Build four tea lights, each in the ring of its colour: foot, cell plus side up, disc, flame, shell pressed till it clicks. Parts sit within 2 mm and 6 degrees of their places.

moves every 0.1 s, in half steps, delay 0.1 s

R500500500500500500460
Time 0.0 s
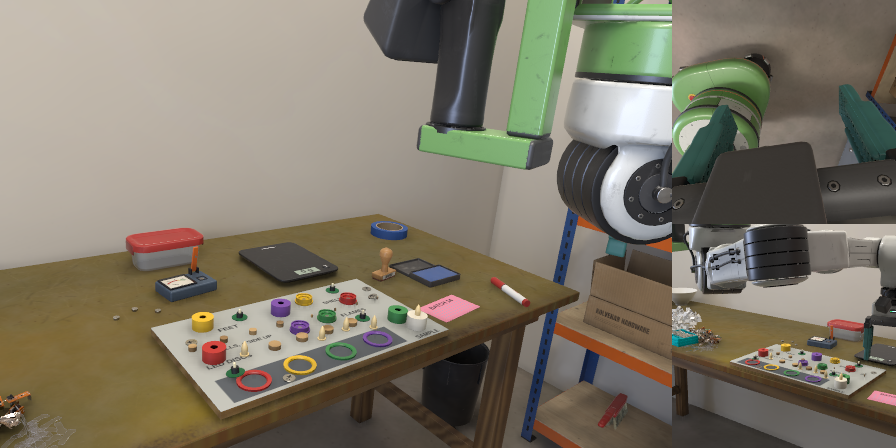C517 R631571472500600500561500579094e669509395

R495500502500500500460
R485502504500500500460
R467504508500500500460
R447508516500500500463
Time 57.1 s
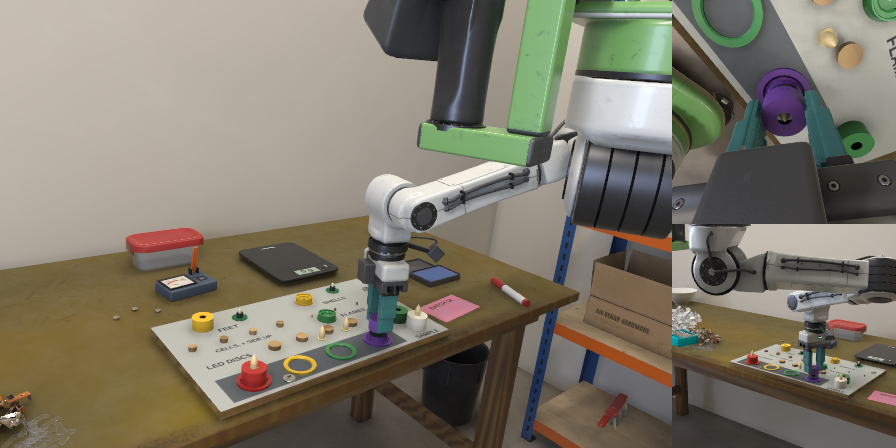C517 R527614467500600500470500595037e609529474

R500520500
R502522501
R500524500
R501526498
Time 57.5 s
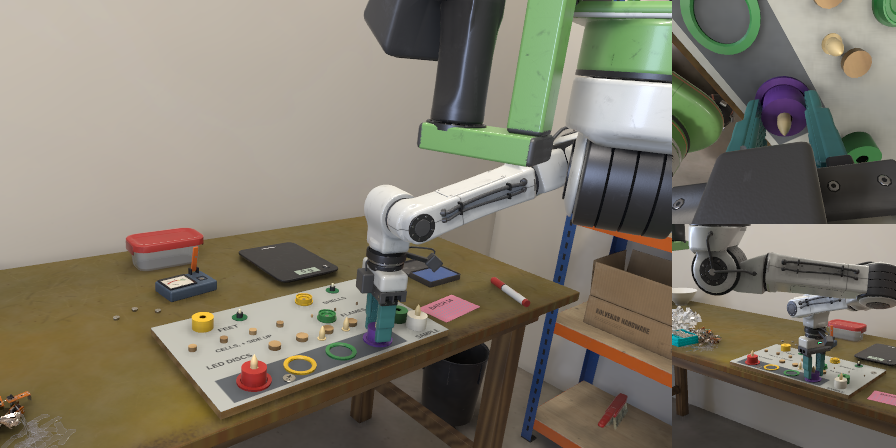C517 R527618467500600500470500595037e608532474

R500526500
hold
hold
R502512501
R502502501500500500510e502492501
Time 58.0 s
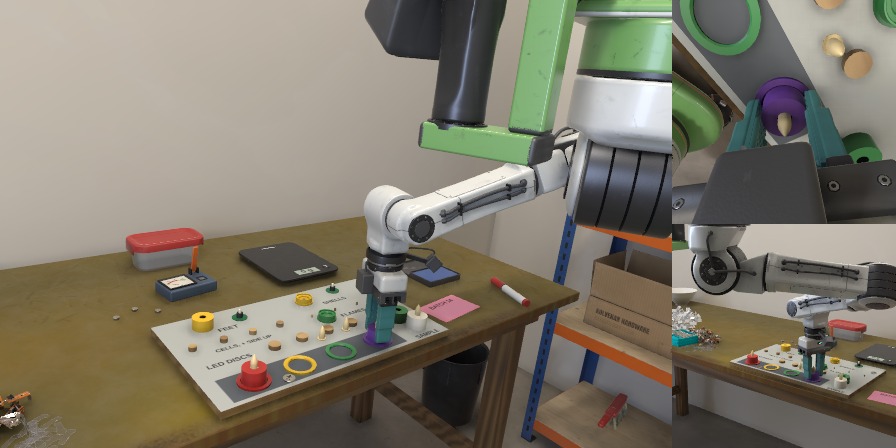C517 R527619467500600500470500595037e608533474

R500498500500500500506
hold
hold
R501496498
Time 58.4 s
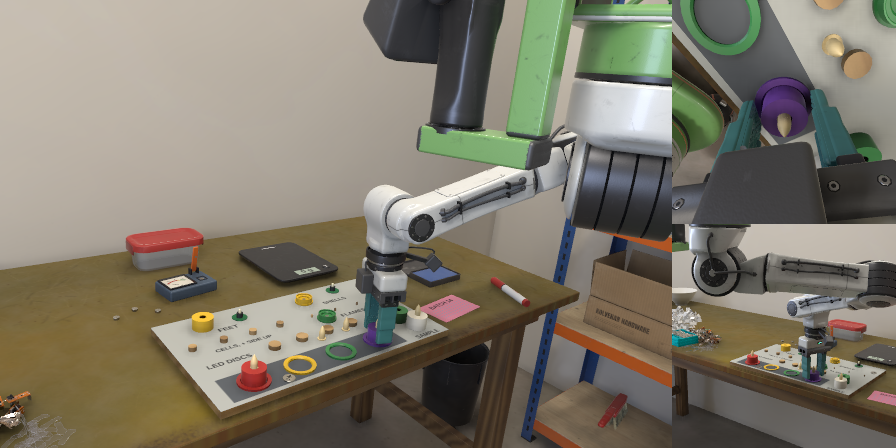C517 R527618467500600500470500595047e608531474

R501476498
R499456502
R491446509
R478450516500502500500
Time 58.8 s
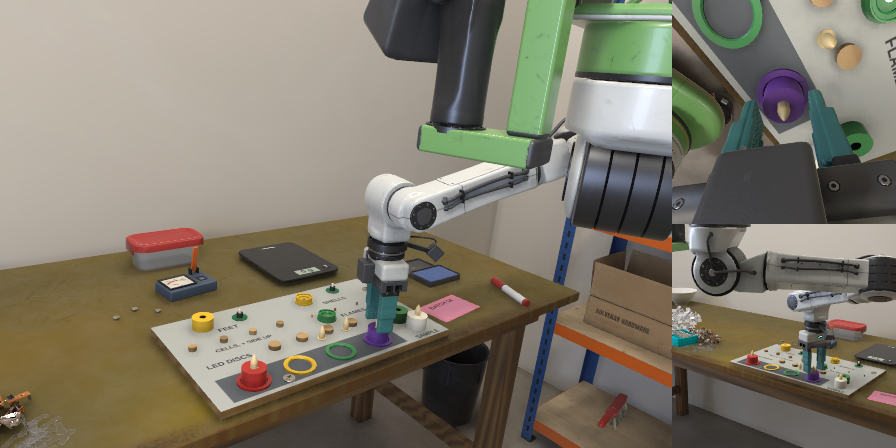C517 R527612467500600500470500595043e608528474

R459468528500504500500
R442490540500506500503
R433500549500508500500e436504517
R432504551500508500500e432506515
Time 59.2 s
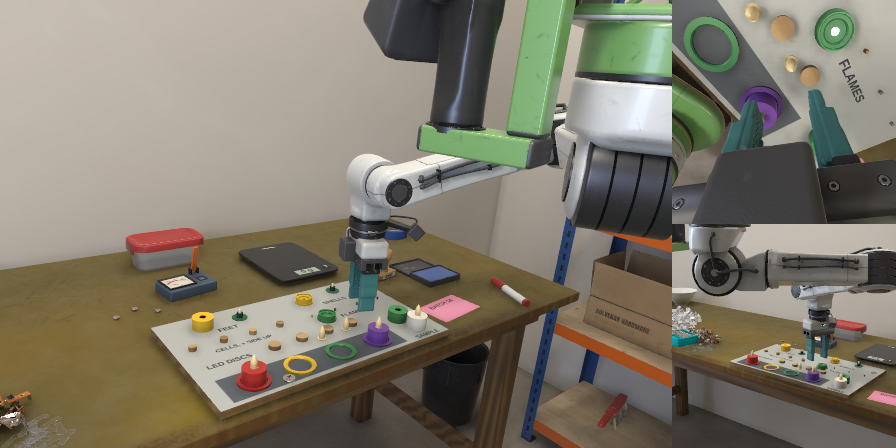C517 R517607474500600500473500596043e601525476

R439522545500506500500
R451542536500504500500
R471544521
R487536509502502501500
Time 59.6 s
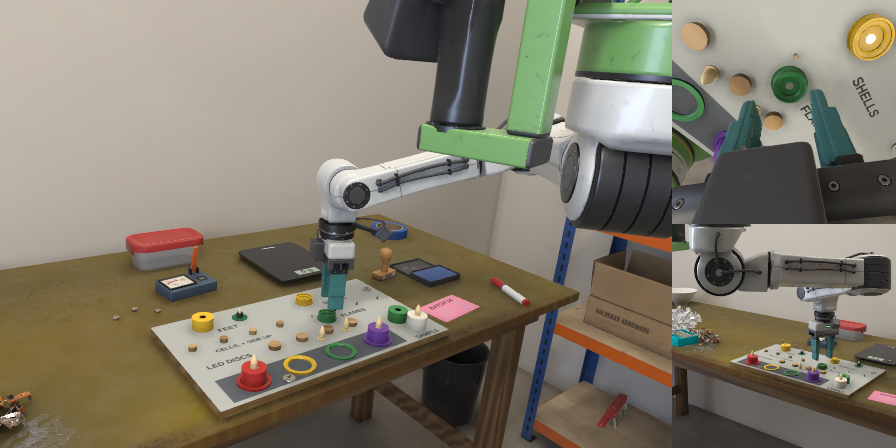C517 R505613483501600499477501597046e588529479

R496522503
hold
hold
hold
hold
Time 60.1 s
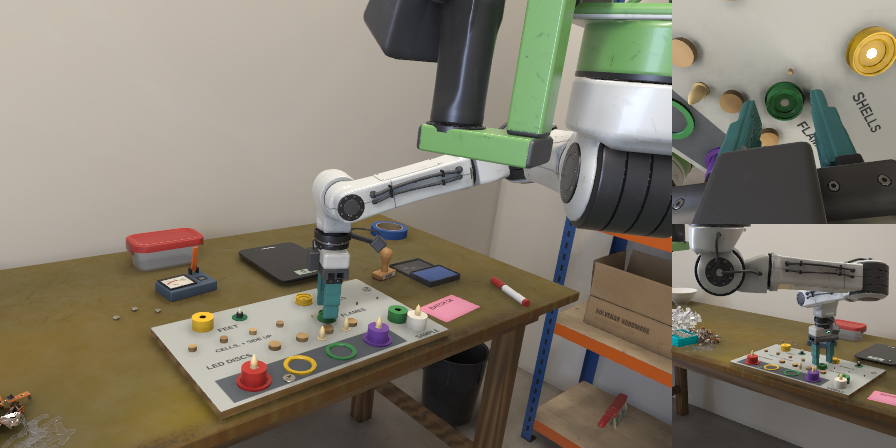C517 R504617484500600500478500598046e586533479

R500508500
R500516500
R501516498
R502510501e500498500
hold
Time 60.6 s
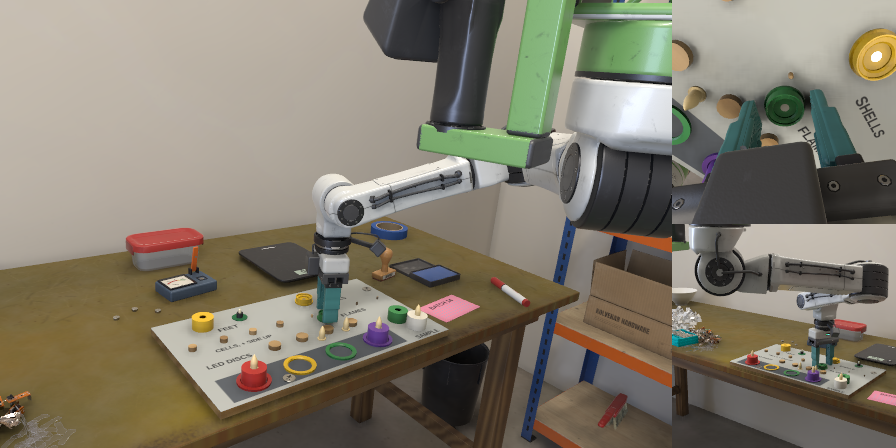C517 R504619484500600500478500598046e586534479

R500500500
hold
R500498500500500500484
R500498500
hold
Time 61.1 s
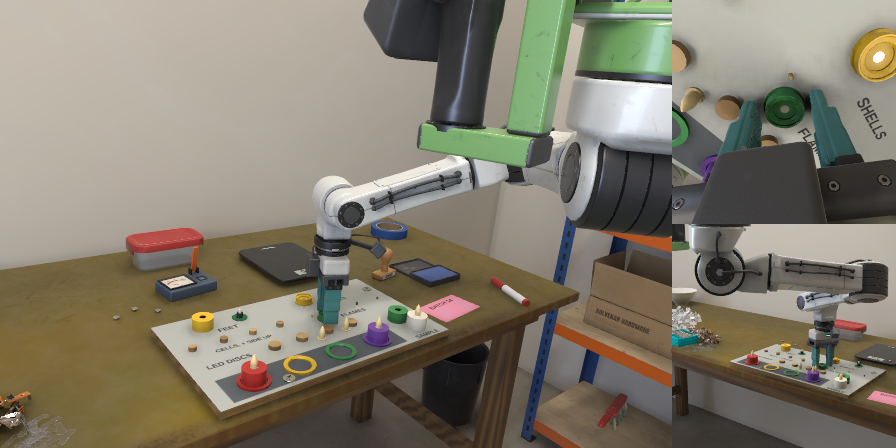C517 R504620484500600500478500598046e585534479

hold
hold
hold
R501490498
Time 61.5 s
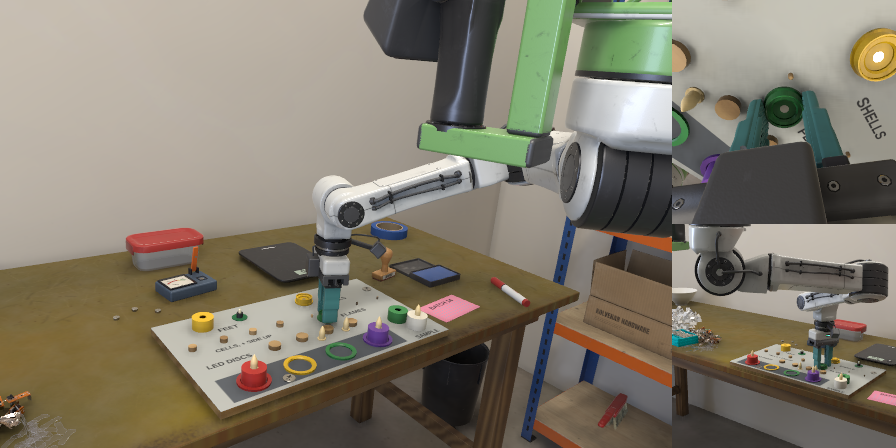C517 R504620484500600500478500598033e585533479

R501474494500500500495
R504460479
R510456458
R515466436
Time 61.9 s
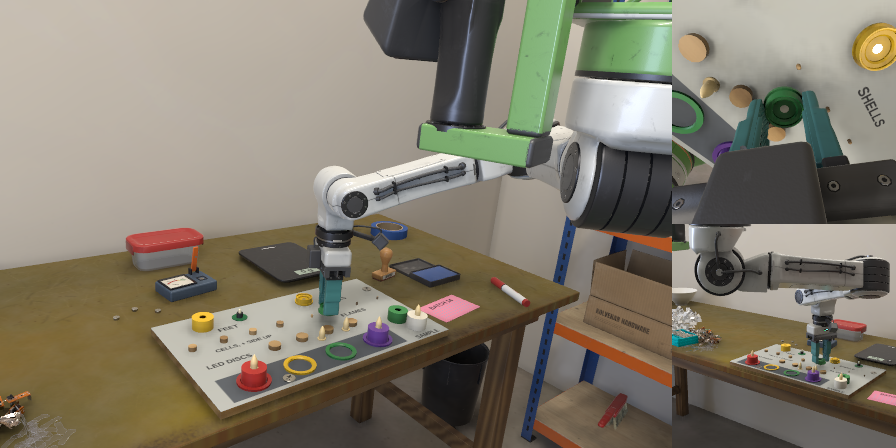C517 R504613480500600501478499598033e586531479

R518486420
R519506413e512502499
R519522413
R515530427
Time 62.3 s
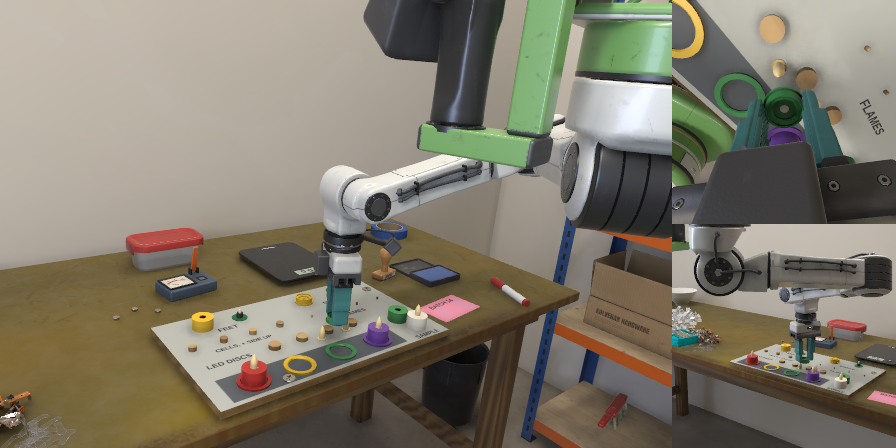C517 R508612463500600501478499598033e590529479

R510532449
R506524471
R504512488
hold
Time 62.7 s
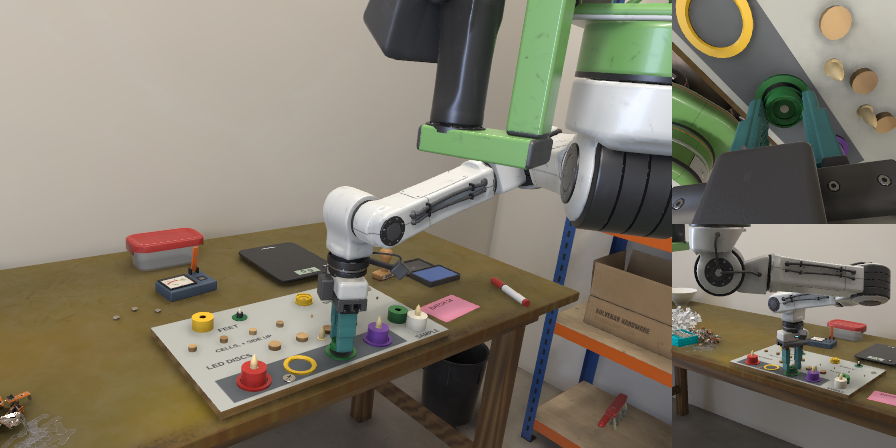C517 R510617454500600500478500598033e589535478

hold
hold
R499504502
R499508502
R500508500
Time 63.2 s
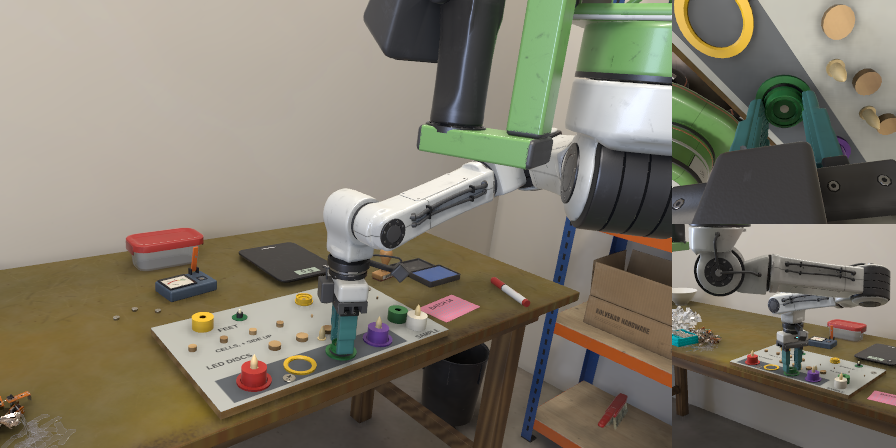C517 R510618454500600500478500598033e589535478

R500506500500500500510
R500504500500500500506
hold
hold
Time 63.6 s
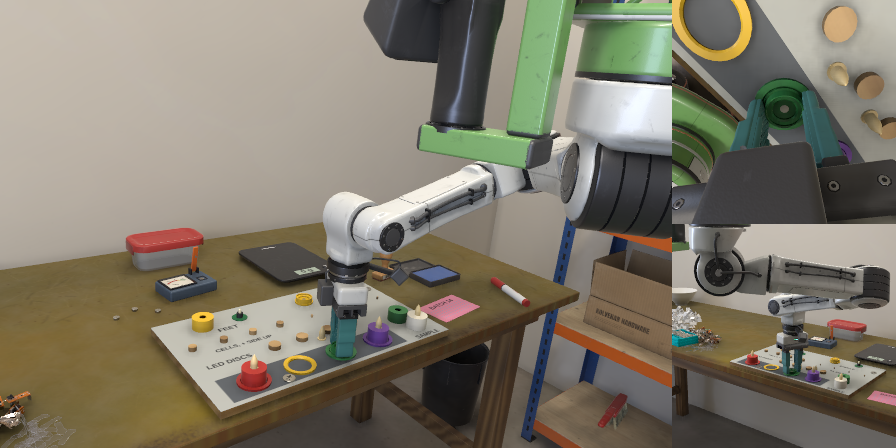C517 R510620454500600500478500598033e589536478

hold
hold
R500496500
R501476503
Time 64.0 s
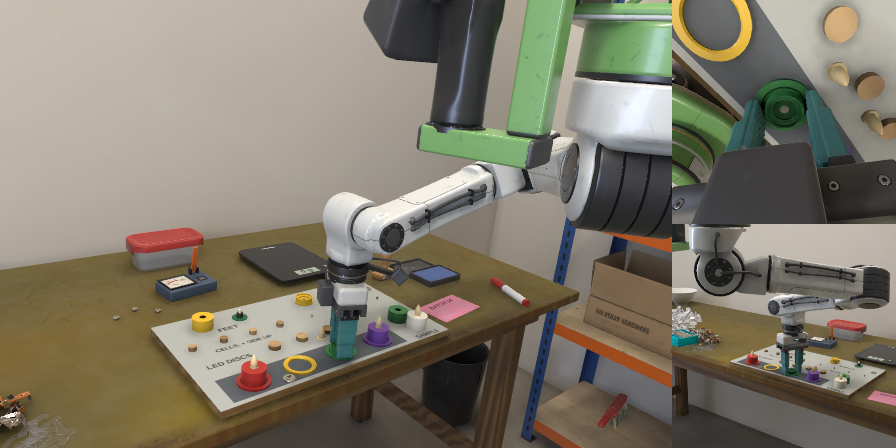C517 R510620454500600500478500598039e589536478

R504454511
R507446535
R514450561500500500492e528452498
R518468583e533462497
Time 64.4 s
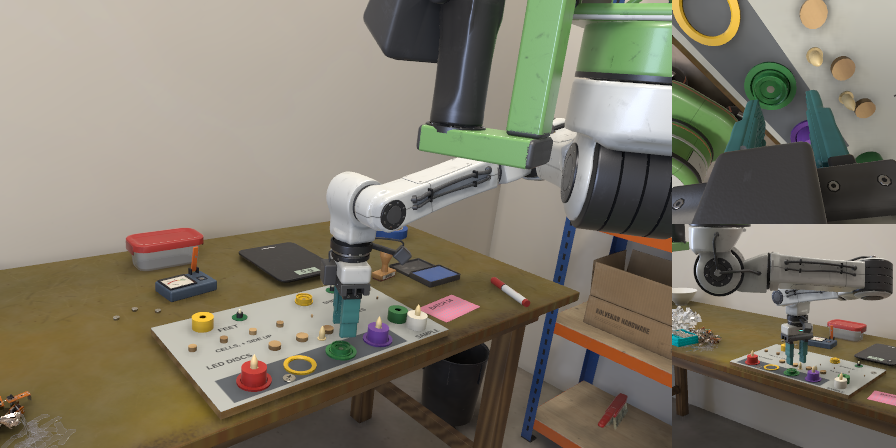C517 R511611459500600500478500598039e591531478

R521488596e532482494
R524498604e527492496
R525502605e522492496
R524500604e514494498
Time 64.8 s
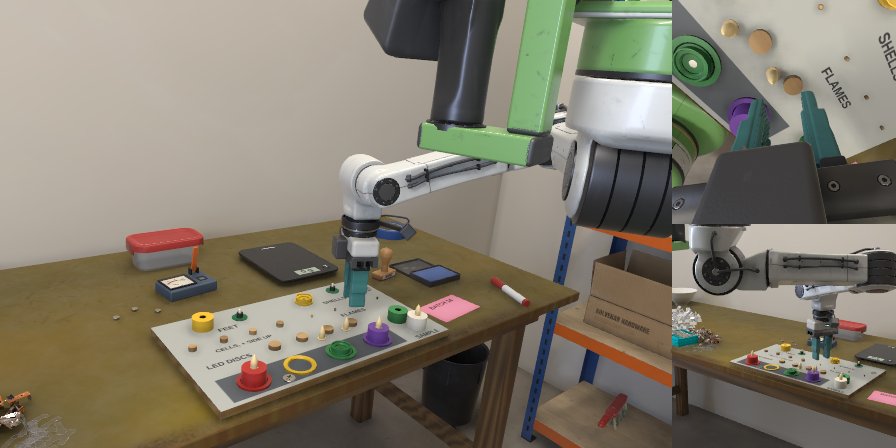C517 R516608480500600500478500598031e598525477

R522498603e507498499
R522500603e499504502
R522506603e492506503
R523522601
